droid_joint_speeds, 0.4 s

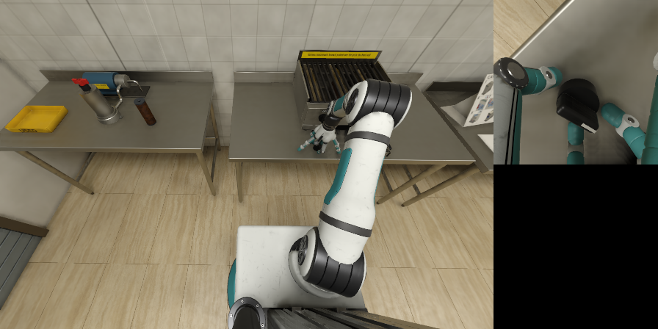R joints 19 51 84 0 44 -15, 641 -194 17, 0 0 -100, 100 -7 0, 53, tips 0 -34 147, 105 -34 136, 21 29 147, -20 27 146, -101 -33 139. Torso joints 630. Base. Camera 13 186 803, 54 0 -84, 1 -100 0

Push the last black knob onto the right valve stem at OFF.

[0.00, -0.04, 0.01, 0.00, 0.03, 0.00, 0.66, 0.000, 0.000, 0.000, 0.014, -0.006, -0.011, 0.000, 0.000, 0.000, -0.003, 0.003, 0.000, -0.013, -0.004, -0.010, 0.000, 0.000, 0.000, 0.000]
